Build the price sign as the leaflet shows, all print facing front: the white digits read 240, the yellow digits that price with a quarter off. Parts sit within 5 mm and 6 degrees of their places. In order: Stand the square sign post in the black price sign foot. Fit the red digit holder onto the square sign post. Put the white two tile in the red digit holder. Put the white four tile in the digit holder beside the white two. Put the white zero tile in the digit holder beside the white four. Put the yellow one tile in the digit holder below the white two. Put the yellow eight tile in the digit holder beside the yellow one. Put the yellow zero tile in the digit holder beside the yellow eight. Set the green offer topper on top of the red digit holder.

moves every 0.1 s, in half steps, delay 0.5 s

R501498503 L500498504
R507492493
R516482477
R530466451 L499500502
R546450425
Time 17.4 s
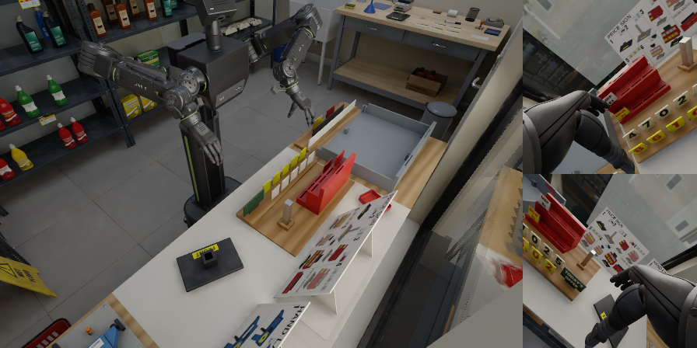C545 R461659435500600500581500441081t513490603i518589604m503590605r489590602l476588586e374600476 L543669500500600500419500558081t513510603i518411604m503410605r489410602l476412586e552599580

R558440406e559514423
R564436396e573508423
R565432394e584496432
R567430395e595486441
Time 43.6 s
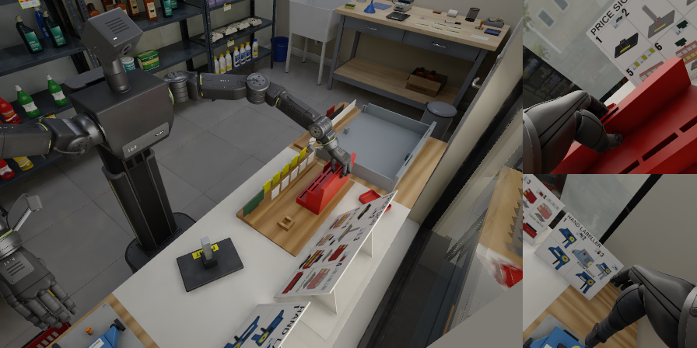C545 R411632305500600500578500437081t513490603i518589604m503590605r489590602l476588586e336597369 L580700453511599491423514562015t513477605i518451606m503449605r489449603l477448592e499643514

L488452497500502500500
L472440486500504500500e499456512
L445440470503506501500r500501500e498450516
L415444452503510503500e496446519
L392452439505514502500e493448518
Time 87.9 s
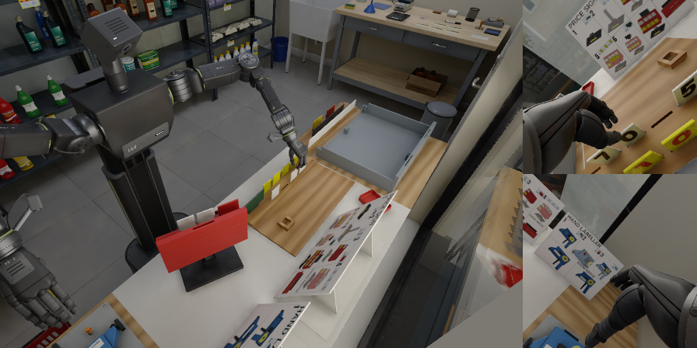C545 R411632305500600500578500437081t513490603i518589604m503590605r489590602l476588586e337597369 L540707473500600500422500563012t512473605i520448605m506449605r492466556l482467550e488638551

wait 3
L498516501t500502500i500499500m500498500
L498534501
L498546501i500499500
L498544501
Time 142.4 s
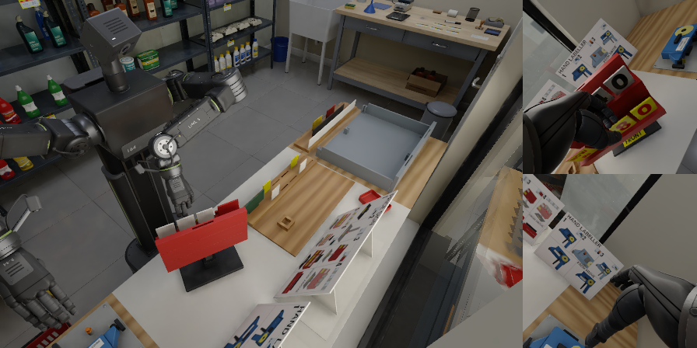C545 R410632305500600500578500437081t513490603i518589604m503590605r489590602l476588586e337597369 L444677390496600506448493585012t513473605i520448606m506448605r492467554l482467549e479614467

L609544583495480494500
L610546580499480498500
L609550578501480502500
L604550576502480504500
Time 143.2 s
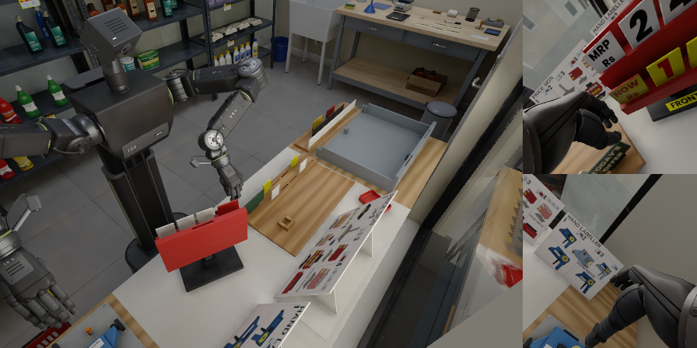C545 R410632305500600500578500437081t513490603i518589604m503590605r489590602l476588586e336597369 L480691417502600498430503572013t513473605i520448606m506448605r492466555l482467550e495621499

L508520508
hold
hold
hold
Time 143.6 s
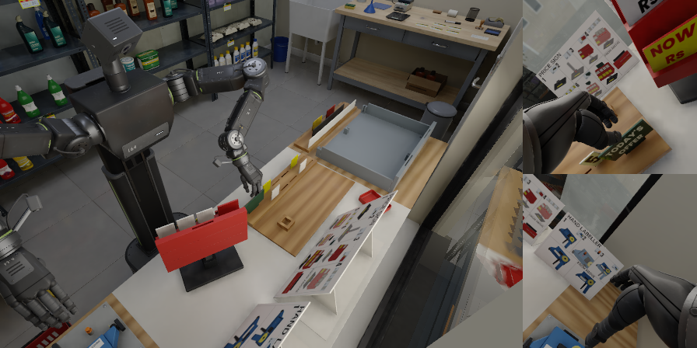C545 R411632305500600500578500437081t513490603i518589604m503590605r489590602l476588586e336597369 L495699428500600499424501564013t513473605i520448606m506448605r492466555l482467550e498627512

hold
L498512501t500502500i500499500m500499501
L498524501497498499500e501510488
L498536501m500499500
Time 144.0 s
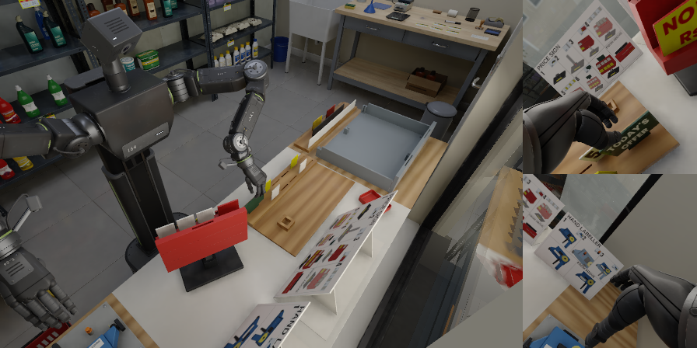C545 R410632305500600500578500437081t513490603i518589604m503590605r489590602l476588586e337597369 L498703430500600500423500563013t513473605i520448606m506448605r492466555l482467550e498630514

L498538501
L499538503500500500500
L499532503
L499522503
hold
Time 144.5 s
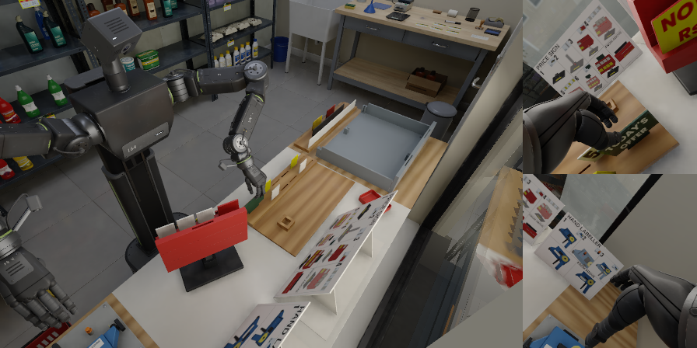C545 R410632305500600500578500437081t513490603i518589604m503590605r489590602l476588586e337597369 L498705430500600500423500563015t513475605i520447606m506447606r492466555l482467550e498631513

hold
hold
hold
Lt500493500i500506500m500505500
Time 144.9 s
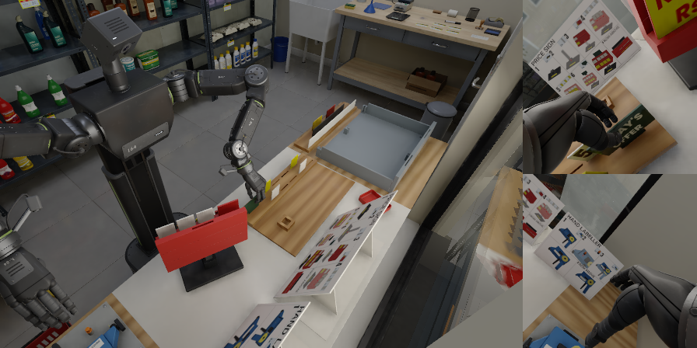C545 R410632305500600500578500437081t513490603i518589604m503590605r489590602l476588586e336597369 L498711430500600500422500563015t513475605i520447606m506447605r492466555l482467550e498634511

hold
Lt500493500i500507500m500505500
Lt500494499i500507499m500505500
Lt500494499m500505500
Lt500499499i500502499m500505500
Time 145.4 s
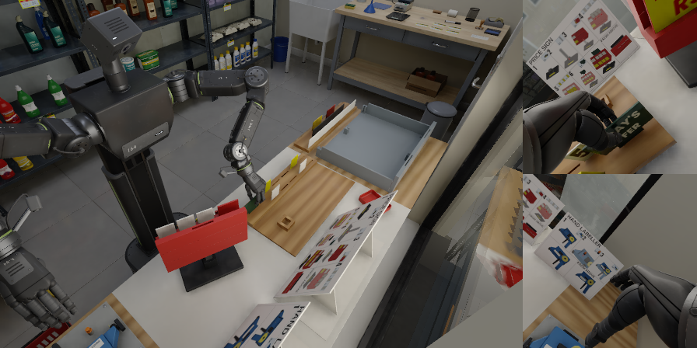C545 R410632305500600500578500437081t513490603i518589604m503590605r489590602l476588586e336597369 L498712430500600500422500563015t513475605i520447606m506447605r492466555l482467550e498635511

Lt500494498i499503499m499501499
Lt501489496i498505498m499502498r500500498l500500498
L499488503t501488496
L499470503m500503498r500500497l501500498
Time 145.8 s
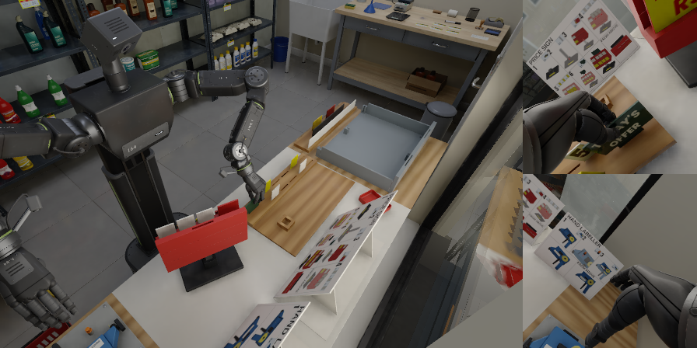C545 R410632305500600500578500437081t513490603i518589604m503590605r489590602l476588586e336597369 L498712430500600500422500563002t513468605i520454606m506453606r492466555l482467550e498635511

L497450499i499506498l501500498
L490434493500502500500m500504498r500500498e495462498
L478420479500506500500r500500498l500500498e492450488
L461408462503512501500
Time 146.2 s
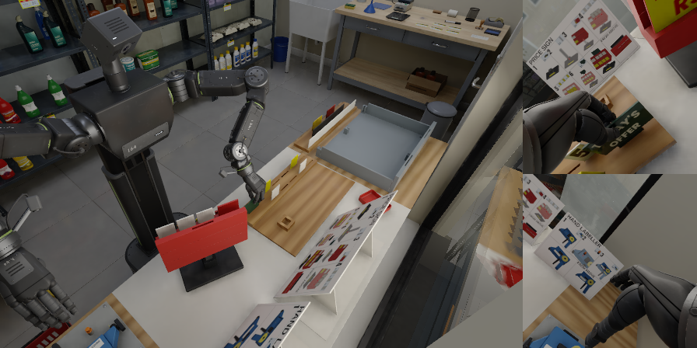C545 R410632305500600500578500437081t513490603i518589604m503590605r489590602l476588586e336597369 L498712430500600500422500563000t512467605i520455606m505454605r492466554l482467549e498635511

L448398447503516501500r500500498l500500498
L444392437503518501500
L442390434503518503500r500500498l500499498e477436444
L441390432505518506500
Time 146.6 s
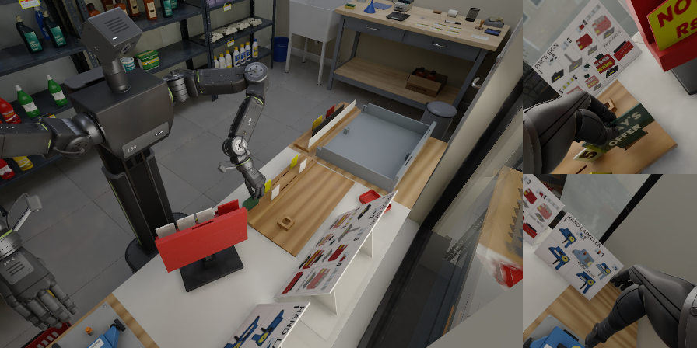C545 R410632305500600500578500437081t513490603i518589604m503590605r489590602l476588586e336597369 L497704429500600499422501563000t512467604i520455606m505454605r492466552l483467547e498631512

L442390429507516510500
L442390429508516512500t502490497r499499499l500499499
L445392426508514512500
L445394421507514510500
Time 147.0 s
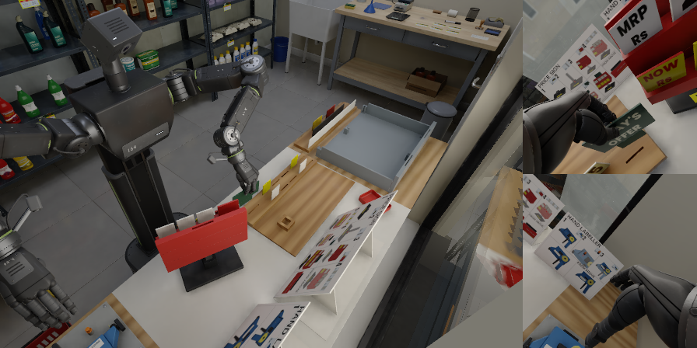C545 R410632305500600500578500437081t513490603i518589604m503590605r489590602l476588586e337597369 L489688420500600501428500569000t512467604i520456606m506454605r492467550l482467545e496622507

L448398418506514508500e453464420
L450402413504514505500r500499499e441456417
L454406407500514500500e430454417
L456410401497514497500e427464414
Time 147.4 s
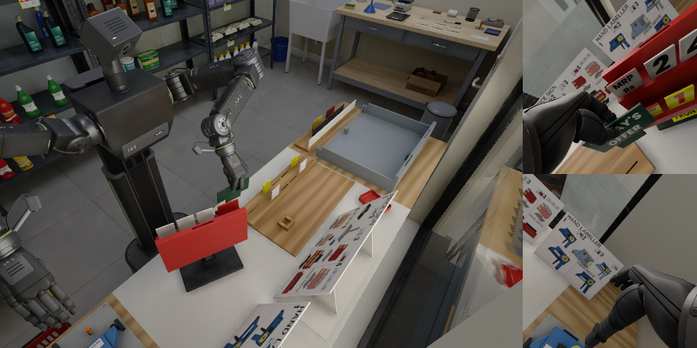C545 R410632305500600500578500437081t513490603i518589604m503590605r489590602l476588586e336597369 L480670408495600505435493576000t512467605i520456606m506454605r492466548l482466543e492612497

L459414398493514494500e425480411
L462418394493514494500e421496406
L467442407488512492500e435504422
L476482432479510487500e467512456
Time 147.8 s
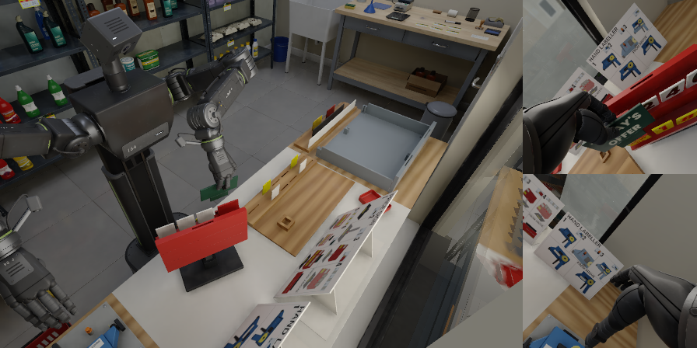C545 R410632305500600500578500437081t513490603i518589604m503590605r489590602l476588586e336597369 L472654394491599510442487580000t512467605i520455606m506454605r491465547l482465543e485605484

L485516461474506485500e499514487
L494534485475504489500
L500538500483502492500
L500538504
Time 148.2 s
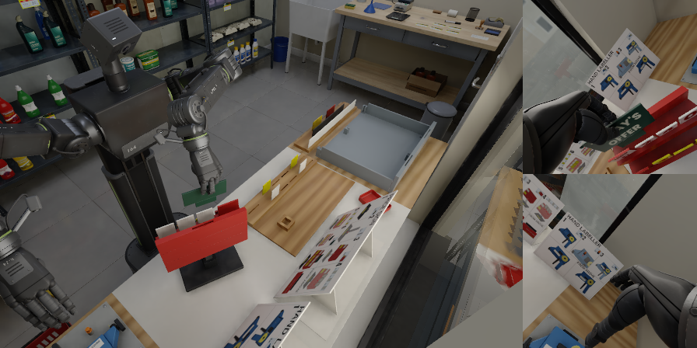C545 R410632305500600500578500437081t513490603i518589604m503590605r489590602l476588586e336597369 L465639376494599509448490585000t512467605i520455606m506454605r491465547l482465543e472601469

L499530503
L499518503
L499506503498498501500
hold
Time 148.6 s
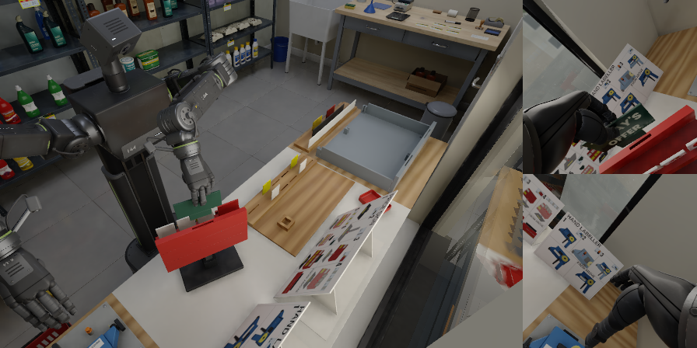C545 R410632305500600500578500437081t513490603i518589604m503590605r489590602l476588586e337597369 L463641368501600497451503587000t512467605i520455606m506454605r491465547l482465543e469602464

hold
hold
L500502504500496500500
L498506505500490500500
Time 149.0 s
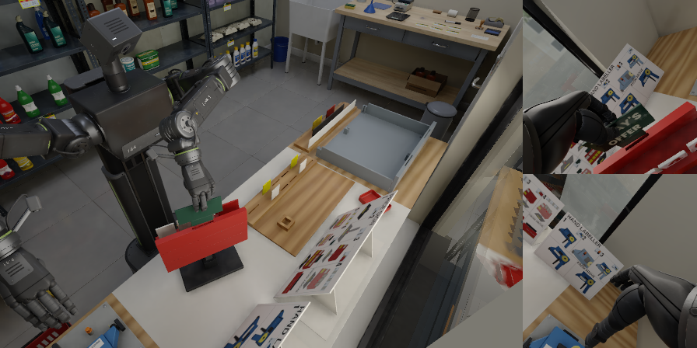C545 R410632305500600500578500437081t513490603i518589604m503590605r489590602l476588586e337597369 L463646368503600495452506587000t512467605i520456606m506454605r491465547l482465543e471604465

L499510507
L499512507
L500512504
L500514504
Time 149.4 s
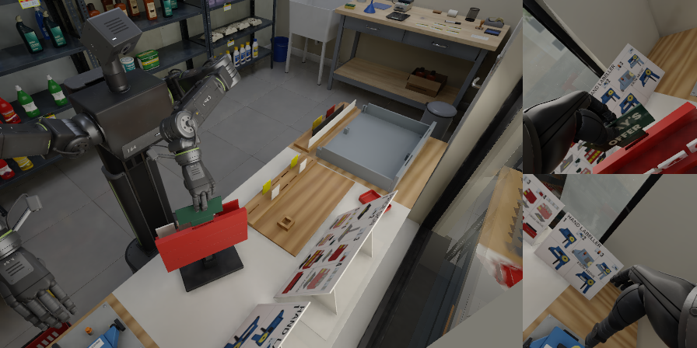C545 R410632305500600500578500437081t513490603i518589604m503590605r489590602l476588586e336597369 L463646368502600494451506587000t512467605i520455606m506454605r491465547l482465543e471604465

hold
hold
hold
hold
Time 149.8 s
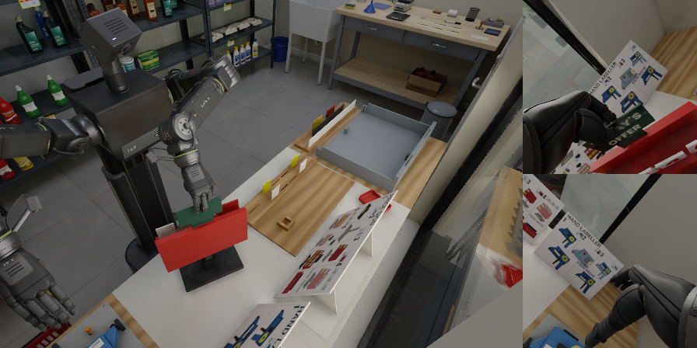C545 R410632305500600500578500437081t513490603i518589604m503590605r489590602l476588586e337597369 L463648369502600494447506585000t512467605i520455606m506454605r491465547l482465543e471604465

hold
hold
L502510499503500501500
L503522497505502502500
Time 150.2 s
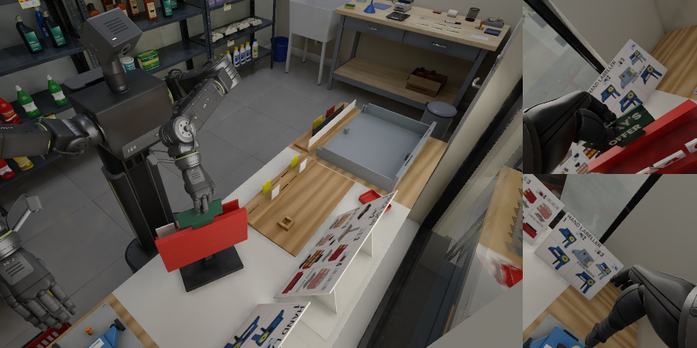C545 R410632305500600500578500437081t513490603i518589604m503590605r489590602l476588586e337597369 L463650369502600494447506585000t512467605i520455606m506454605r491465547l482465543e471604465

L501528497
L500522500
L499514503
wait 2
Lt503490497i498506498r500499500
